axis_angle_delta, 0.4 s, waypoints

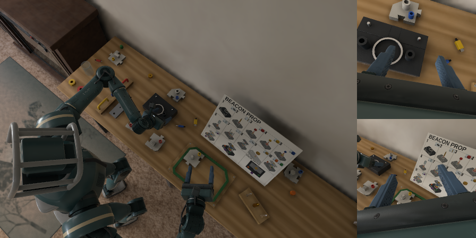R 511 -210 336, 56 77 -31, 82 -47 32, 76. L 503 172 97, 65 34 -68, 46 -89 0, 76. Base. Camera 354 -362 1324, 16 36 -92, 91 -43 -1

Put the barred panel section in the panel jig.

right position: 0.0 0.0 0.0
left position: -2.1 14.8 0.2; rotation: 0.03 -0.03 1.00 26.0
base: 0.0 0.0 0.0
